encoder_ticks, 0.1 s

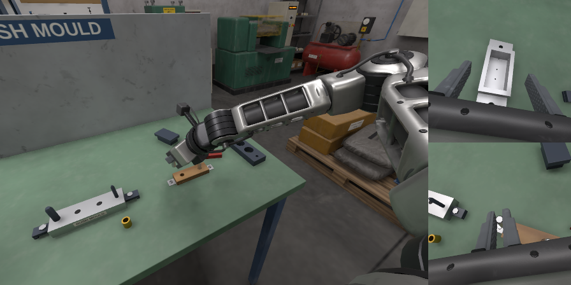R joints 103 53 -118 116 -131 36 58, 521 -144 976, 64 36 -68, 50 -87 0, 11. L joints 13 46 -1 107 -135 64 6, 539 361 953, 76 -11 -64, -14 -99 0, 84. Torso joints 424. Base. Camera 116 -44 1313, 70 -41 -58, -50 -87 0
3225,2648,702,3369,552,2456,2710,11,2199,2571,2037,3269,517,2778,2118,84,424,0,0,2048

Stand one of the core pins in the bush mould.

3250,2579,736,3366,600,2503,2725,0,2196,2570,2036,3266,516,2774,2116,84,426,0,0,2048
